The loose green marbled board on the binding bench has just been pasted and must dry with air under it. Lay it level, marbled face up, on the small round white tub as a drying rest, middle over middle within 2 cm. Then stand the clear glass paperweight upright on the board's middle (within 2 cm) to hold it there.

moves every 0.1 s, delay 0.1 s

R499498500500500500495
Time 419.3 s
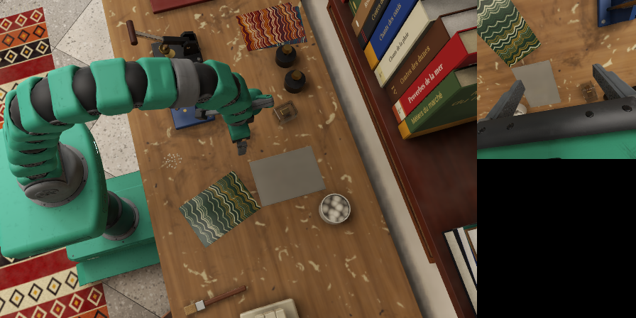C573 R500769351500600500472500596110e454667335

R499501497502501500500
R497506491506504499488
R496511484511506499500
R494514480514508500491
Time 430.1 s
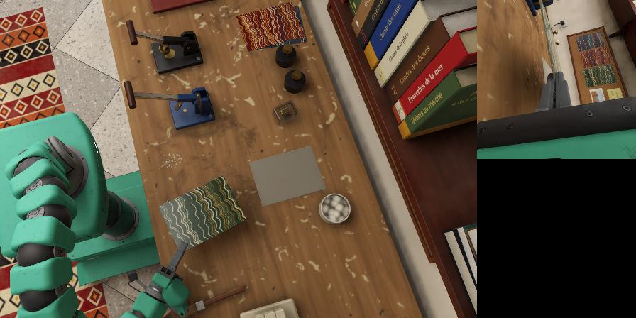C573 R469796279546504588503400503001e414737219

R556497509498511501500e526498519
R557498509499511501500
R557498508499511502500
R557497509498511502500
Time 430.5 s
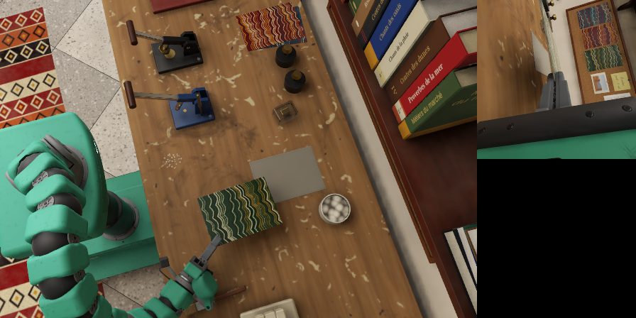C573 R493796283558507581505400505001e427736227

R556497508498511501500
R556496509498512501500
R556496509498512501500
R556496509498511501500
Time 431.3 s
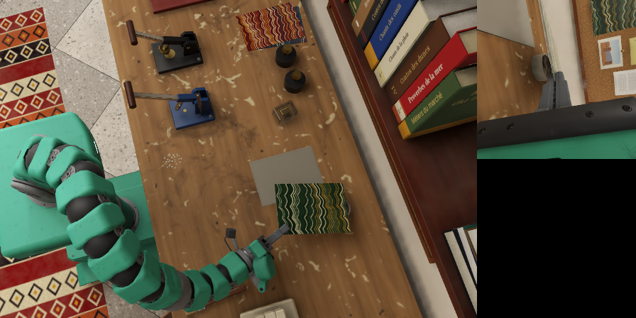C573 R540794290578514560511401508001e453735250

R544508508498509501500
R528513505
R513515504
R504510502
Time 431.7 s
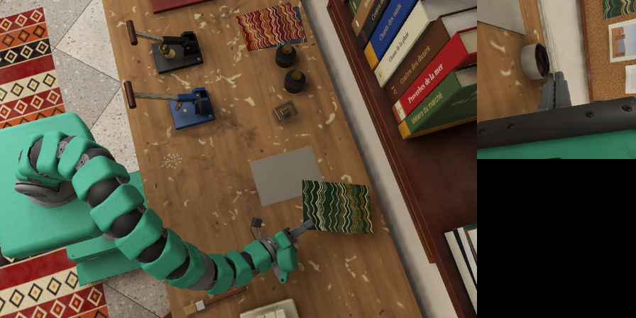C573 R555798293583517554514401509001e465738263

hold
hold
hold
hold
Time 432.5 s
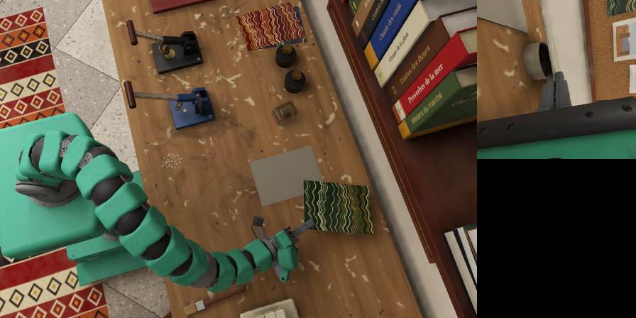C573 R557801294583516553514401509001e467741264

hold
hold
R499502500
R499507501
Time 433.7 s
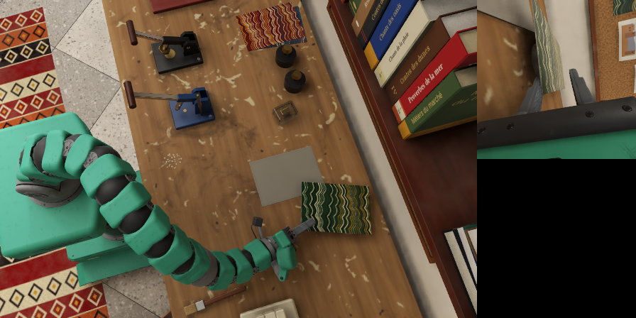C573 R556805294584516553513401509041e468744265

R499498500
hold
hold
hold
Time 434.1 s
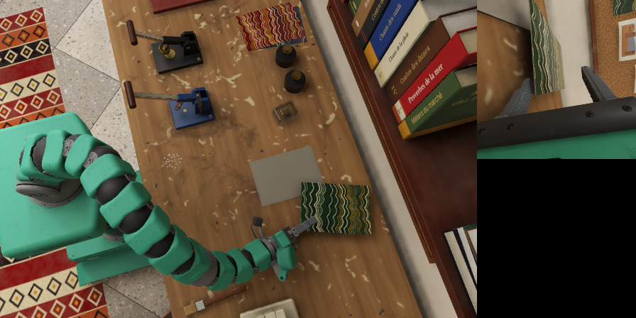C573 R556805295584516552513401509077e468744266

hold
R489498493
R477497486
R468492479
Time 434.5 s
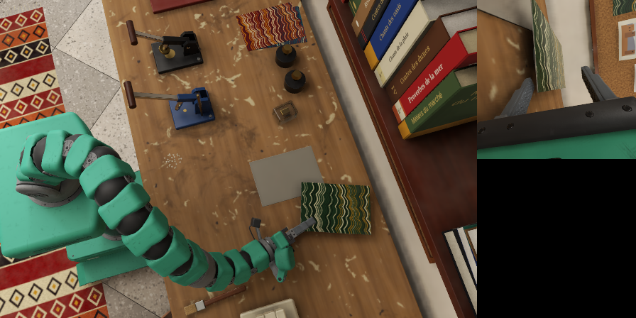C573 R554805293584516552514401509077e466744264

R466486481
R474472491501498502500
R485463506501497506504e486459488
R495474525500496512500
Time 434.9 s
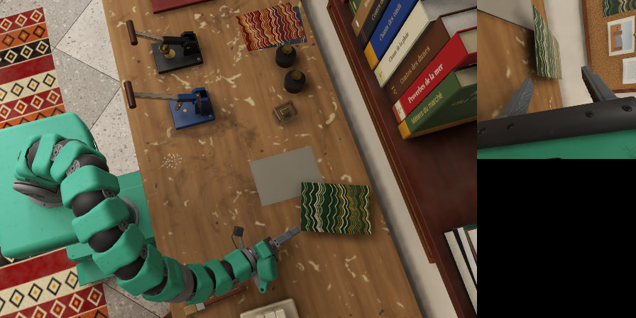C573 R543800287584517552515401509077e454738254

R497492538500494516506
R501502544500494518500
R499503544500494519503
R499504543499495519500
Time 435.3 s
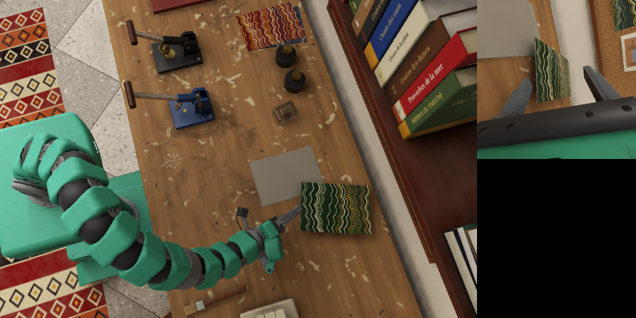C573 R542795303573536558537408510086e458723260

R500503542500495519500
R500502541500495519500
R500502540500494519504
R499501540500495518500
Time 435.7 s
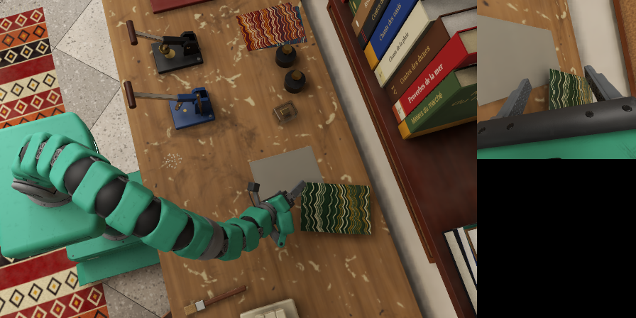C573 R542797321556554563560422514090e470712276

R499501540500495518503
R499501541500495518500
R499502540500495518500
R499501540501496518500
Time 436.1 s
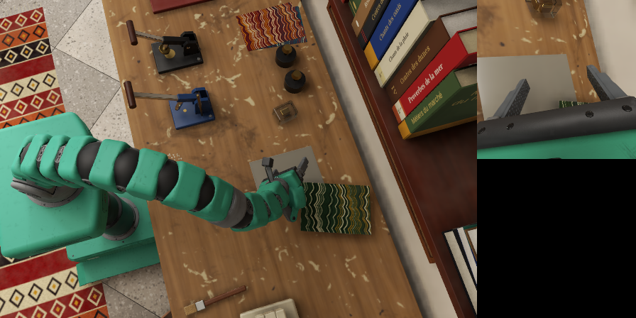C573 R542799338533567566578441521093e480708295

R498501541501496518505
R500501541501495518500
R499500541502495518500
R499500542502496518500
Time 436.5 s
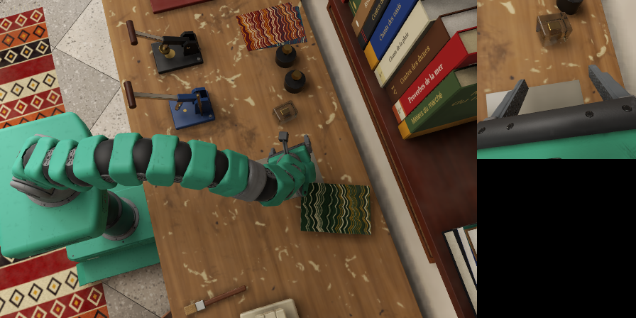C573 R542800356508574567589465527098e488711309

R499500543502496518505
R500499543502496517500
R500499539502496516500
R499500531502497514500
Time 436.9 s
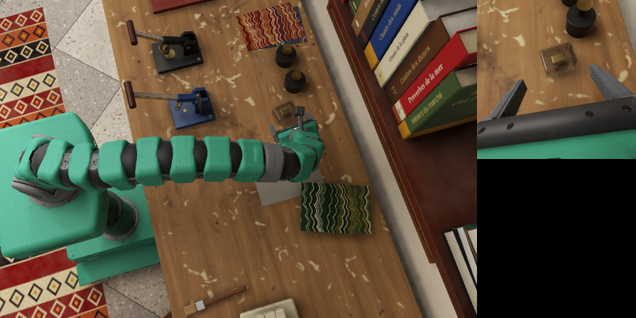C573 R541800374484573567593489534103e497723317

R500501521502498510500
R500500509
R499500502
R500497498501501500500
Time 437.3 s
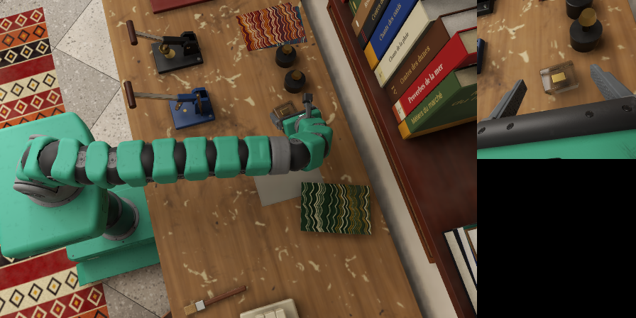C573 R541801382474570566593500537103e503736323

hold
hold
hold
hold
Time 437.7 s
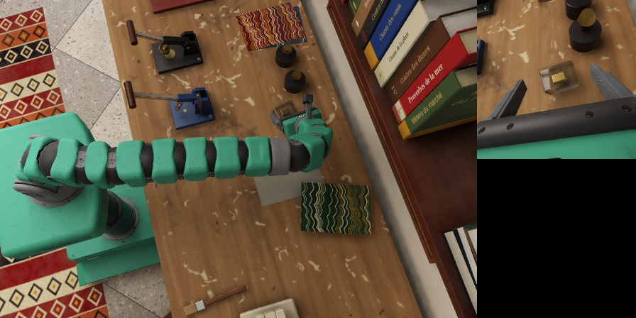C573 R541801382474570567593500536103e503736322

R497507503500498500500
R495517508500496500500
R493527512500494500500
R492531513500493500500
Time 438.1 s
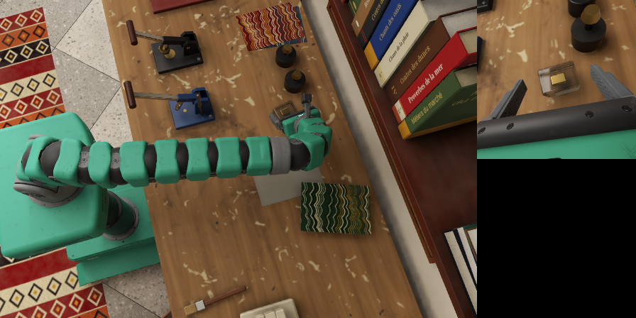C573 R540804384472570566592500539103e503740324

R494527512500494500500
R494518508500496500500
R496507503e501505507
R498501502
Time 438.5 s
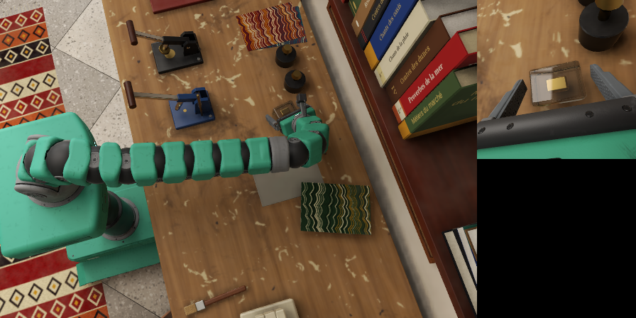C573 R538816388466570563588500547103e505754328

R499498501
R500498499500500499460
R499498500500500500460
R499498499500500500460
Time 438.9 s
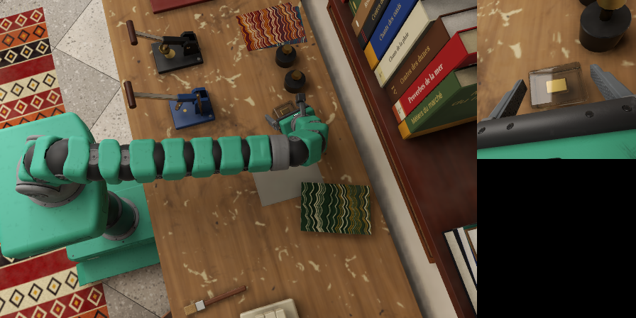C573 R538816389466570563588500547102e505753329

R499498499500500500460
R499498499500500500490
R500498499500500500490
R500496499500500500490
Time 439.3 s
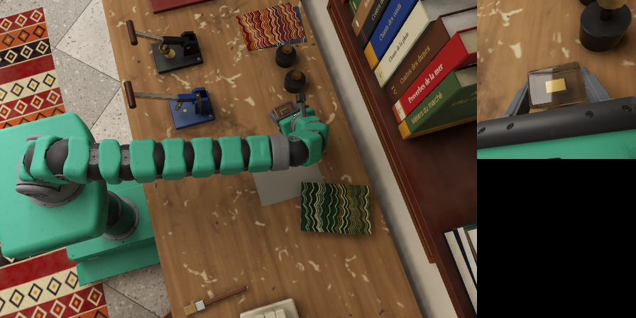C573 R538816389466570563588500547070e505753329

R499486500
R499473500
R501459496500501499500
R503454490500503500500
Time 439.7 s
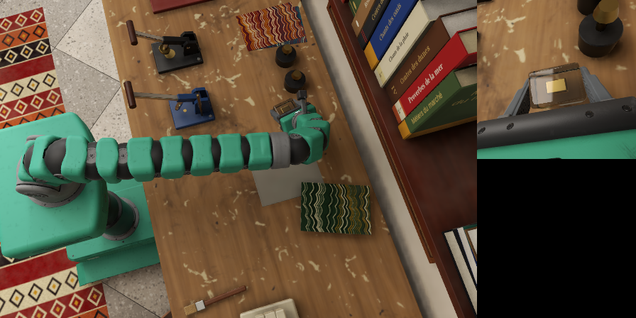C573 R538811389466570563588500547071e505748329

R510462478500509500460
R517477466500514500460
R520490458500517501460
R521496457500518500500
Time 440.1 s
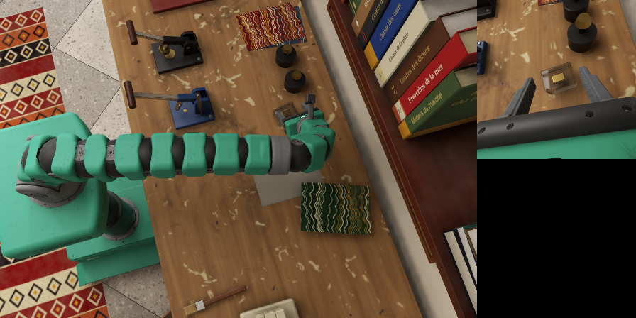C573 R543796378477569568595499532063e503732323

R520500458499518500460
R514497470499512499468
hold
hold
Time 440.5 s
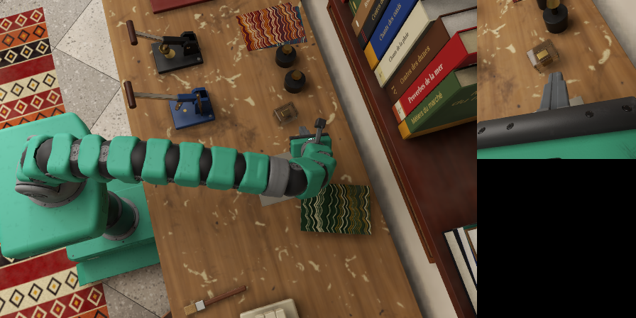C573 R550796364491569572599500512000e501727312

hold
R499498501500500500540
R496500505500497500540
R493501511500494500540
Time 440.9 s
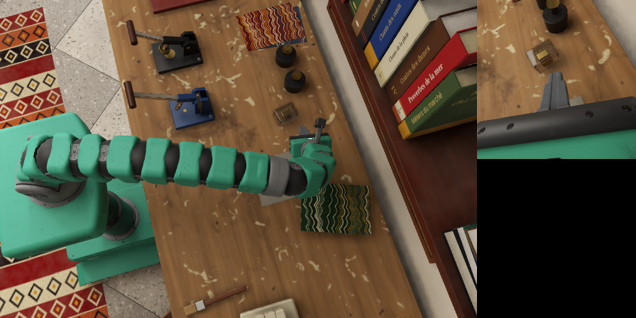C573 R550796365491569571599500513000e500727312

R489503518500490500540
R486504524500486500540
R485505529500484500540
R484508531501484500524
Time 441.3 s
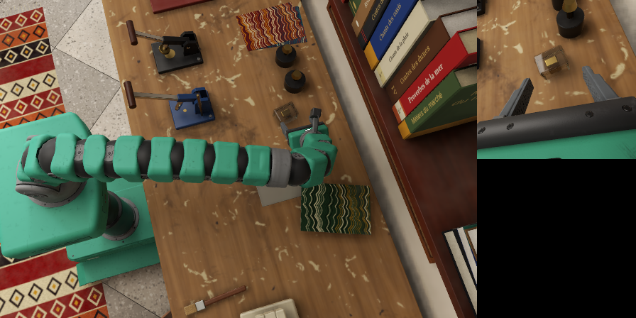C573 R546798373480570568596500529093e502732317

R484516529501487500500
R485525525501491501500
R488529520
R491529515500499500500
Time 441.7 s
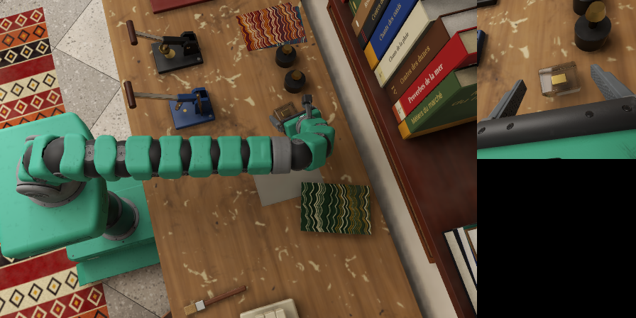C573 R540807384467570564589501545104e505744326

R494522509
R496515506
R498506502
hold
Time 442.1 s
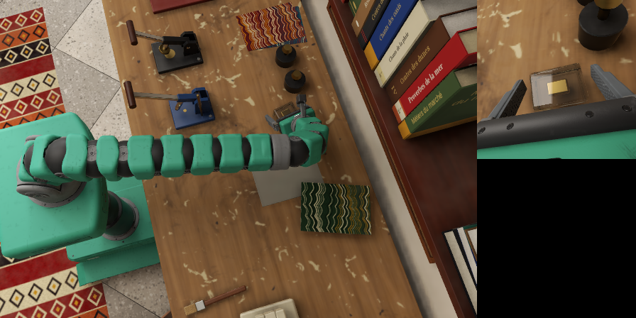C573 R538815388467570564589501545104e505750330

hold
R499498499500500500460
R499499500500500500460
R499499500500500500460
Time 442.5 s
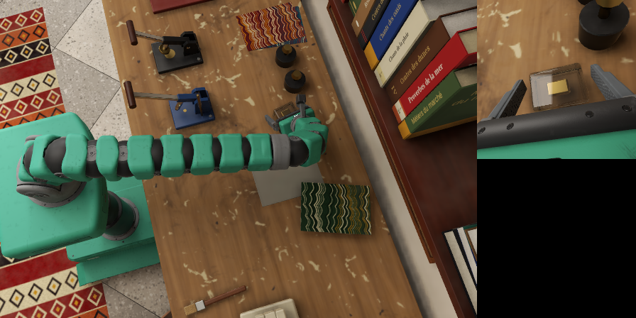C573 R538816388467570564589501545104e505750330

R499498500
R499498499500500499460
R499498499501500499490
R500498499500500500490
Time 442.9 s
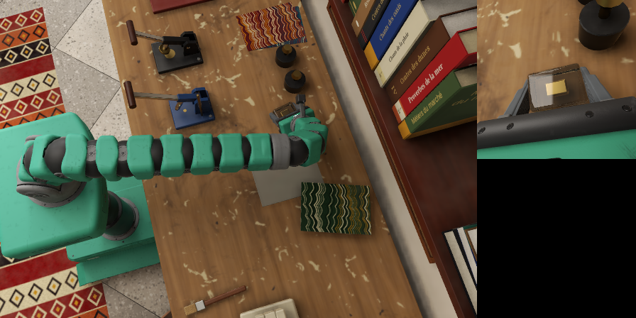C573 R538816388468570564589500545070e505750330

R500498500500500500490
hold
hold
hold
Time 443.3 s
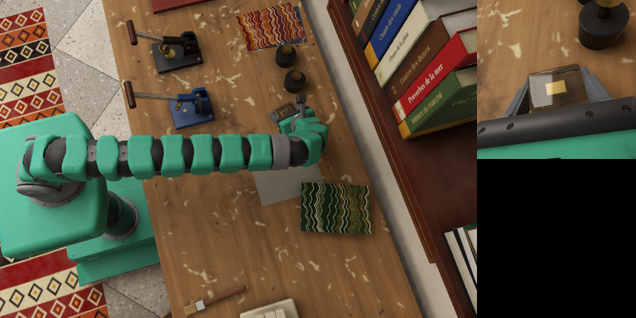C573 R538816388467569564589501545070e505750330

hold
R499487499
R499474499
R501458496
R504452492500502500500
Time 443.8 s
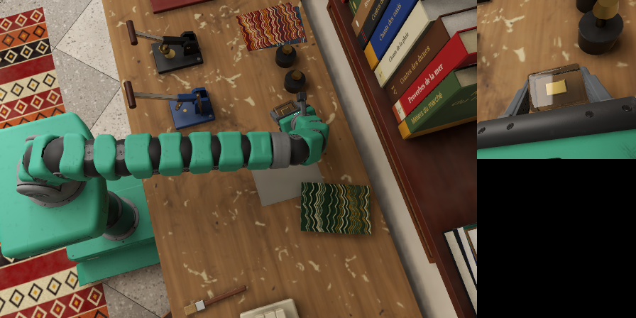C573 R538810388468569564589500545070e504746330

R510460479500508500500
R516474466500514500500
R521486458500517500500
R520495456500518501500
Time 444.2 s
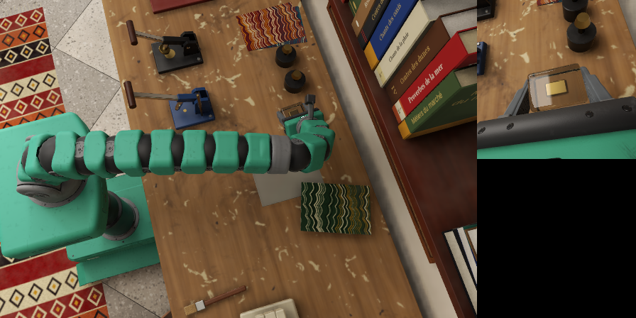C573 R543796378478569569595500531070e502731324

R521497457500518500500
R521496456499518499500
R520498457499518500500
R520498457499518500500
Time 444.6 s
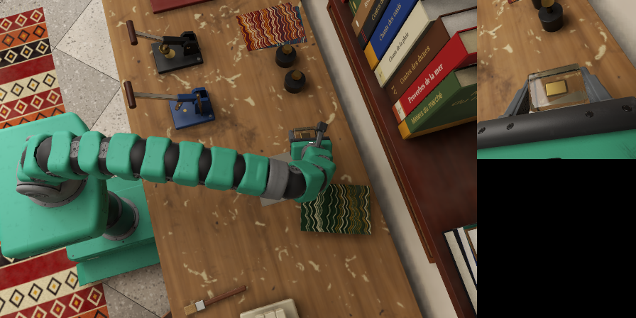C573 R553796360496569572600500505070e500727311

R520498457499518500500
R520497457500518500500e494498475
R521497456500518500500e494499474
R520498455500518500500
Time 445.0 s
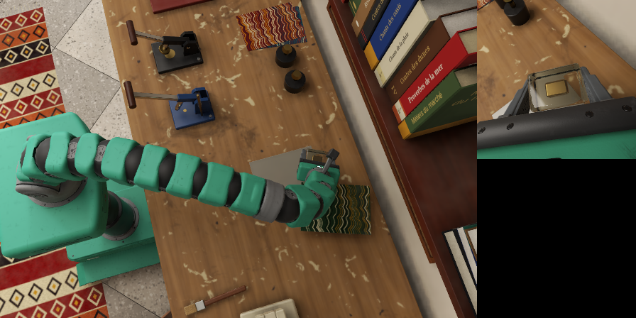C573 R562796342515569571598500479070e497725301

R520497456499519499500
R520497455499519499500
R520497455500518500500
R521500455500517500500
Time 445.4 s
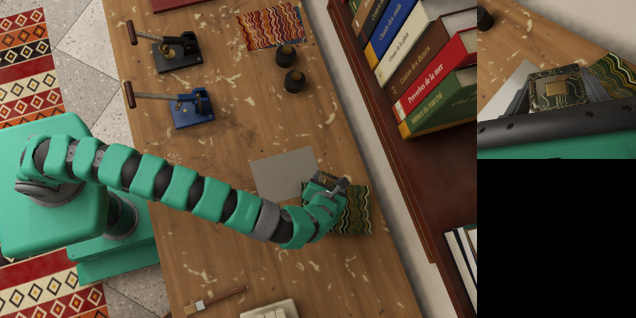C573 R571796323533569564589500454070e495725292

R517509466500514500500
R511517478500509499500
R507519490500505499500
R503516497
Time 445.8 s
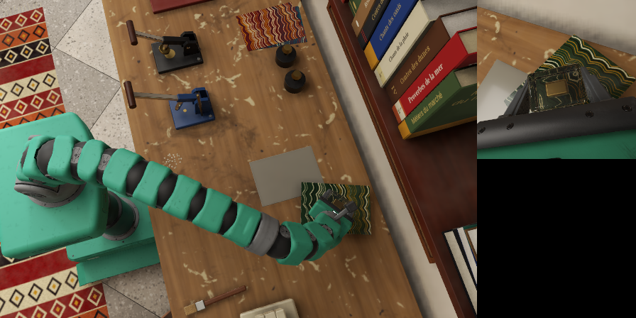C573 R578802310543569558580501439070e495732286

R500511501499500500500
R499508501
hold
R499501500
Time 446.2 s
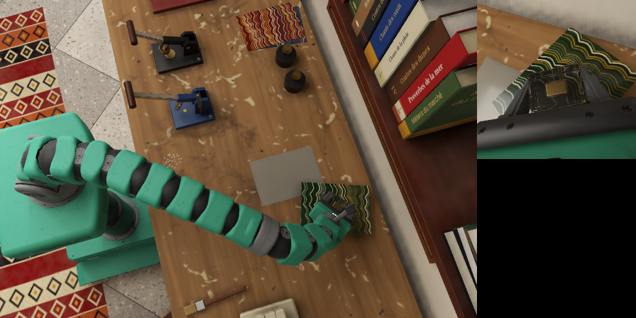C573 R579807310544569557579500439070e496737286

hold
hold
R499497499500500500500
hold
hold
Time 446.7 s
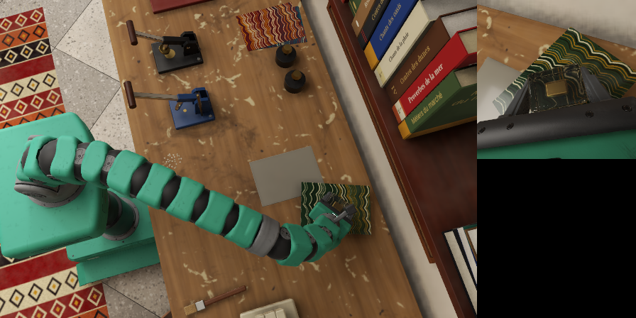C573 R579807310544569557579501439070e496737286

hold
hold
hold
R499498500500500500534
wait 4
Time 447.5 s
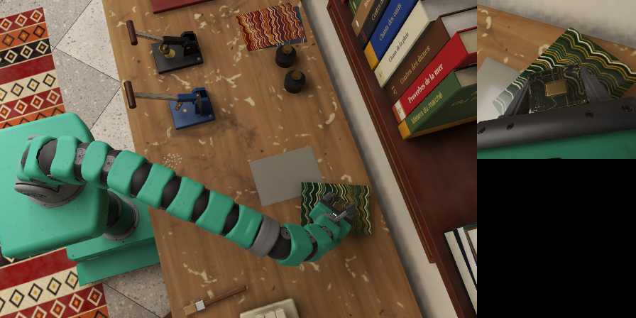C573 R579807310544569557579501439070e496737286

hold
hold
R499499500
R497495498
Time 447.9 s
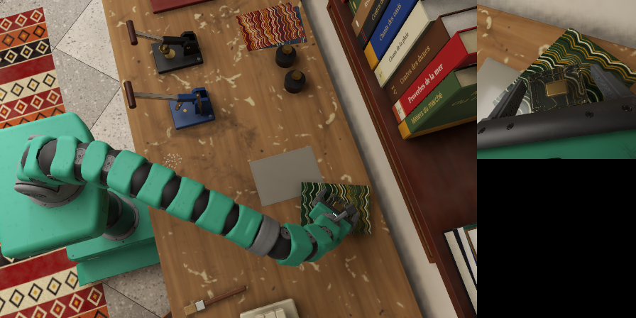C573 R579806310544569557579501439104e496737286

R494487494
R491475489
R488463484499500499500
R486455482
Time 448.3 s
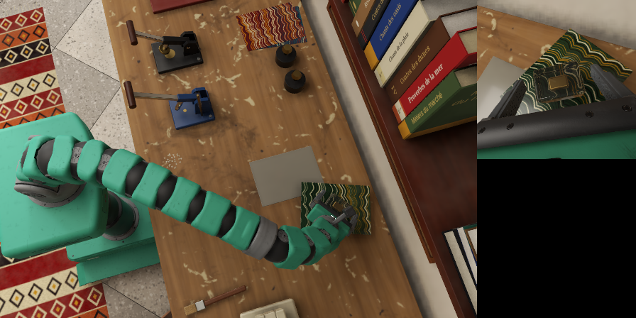C573 R576800307544569557579501439104e494732284

R485455481
R488462483
R490471488
R494482493
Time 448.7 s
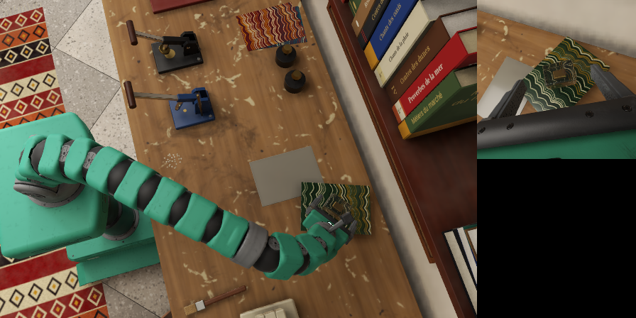C573 R570784300545569556579499438104e488717280

R498490496
hold
hold
R499497500
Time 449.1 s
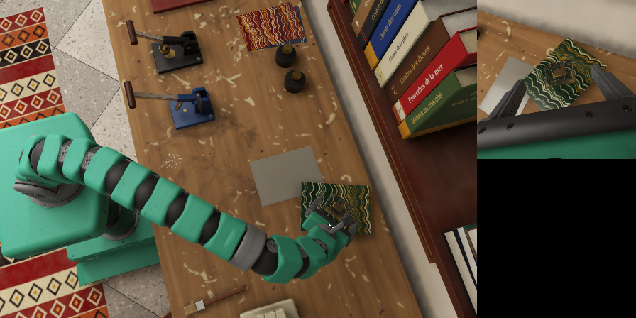C573 R570781299544570557579500439104e487714278

hold
hold
hold
hold
hold
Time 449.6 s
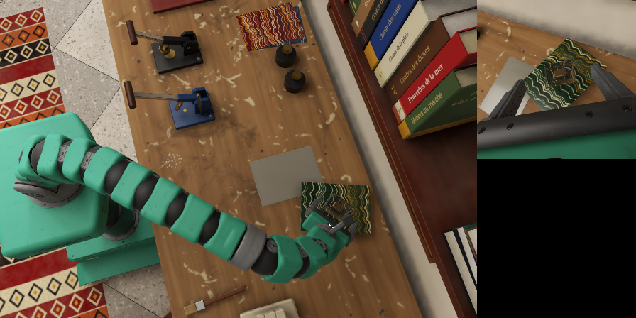C573 R570781299544570557579500439104e487714279

hold
hold
hold
hold
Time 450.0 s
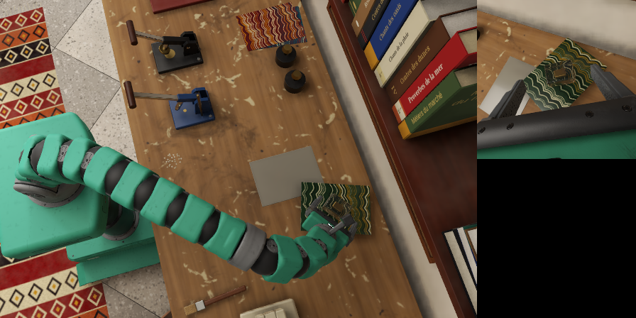C573 R570781299544570557579500439104e487714279

done
